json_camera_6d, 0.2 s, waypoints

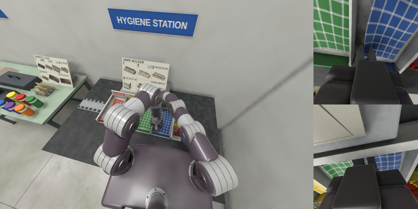R 42 39 1002, 1 58 81, 97 19 -14, 14. L 0 196 890, 0 58 82, 97 19 -14, 14. Base. Camera 865, 0 -58 -82
{"right": {"position": [0.042, 0.039, 1.002], "rotation": [0.236, -0.791, 0.564, 0.972, 0.188, -0.144], "gripper": 0.014}, "left": {"position": [0.000, 0.196, 0.890], "rotation": [0.237, -0.792, 0.562, 0.972, 0.193, -0.137], "gripper": 0.014}, "base": [0.000, 0.000, 0.000]}

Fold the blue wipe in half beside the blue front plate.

{"right": {"position": [0.040, 0.036, 0.999], "rotation": [0.236, -0.792, 0.563, 0.972, 0.189, -0.142], "gripper": 0.014}, "left": {"position": [-0.003, 0.193, 0.888], "rotation": [0.236, -0.793, 0.562, 0.972, 0.194, -0.135], "gripper": 0.014}, "base": [0.000, 0.000, 0.000]}
